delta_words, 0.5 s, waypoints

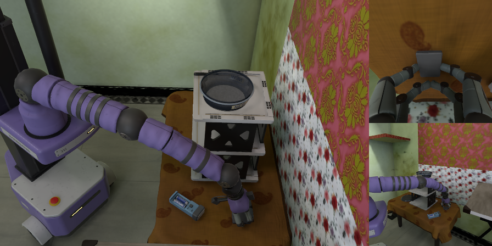R 229 1125 656, 36 93 -1, 3 0 100, 40, tips 18 -29 146, 18 27 145, -18 7 139, -18 -6 139. Camera 1146, 0 71 71, 100 -1 0

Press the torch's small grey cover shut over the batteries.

R left 1 down 2 away 1 tipaway 0 close 14t500508500i500491500m500512506r500488506
